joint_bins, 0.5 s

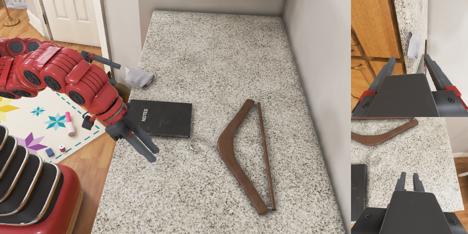R joints 32 14 -20 21 -26 -31 -14, 749 -311 125, 58 -9 -81, -16 -99 -1, 17. L joints 4 -9 -10 31 22 -9 48, 545 135 15, 95 -7 -31, 31 -2 95, 70. Torso joints 780. Camera 840 -814 757, -5 71 -70, 100 8 1

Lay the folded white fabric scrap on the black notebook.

128 128 128 128 128 128 128 55 137 137 129 120 126 129 128 224 128
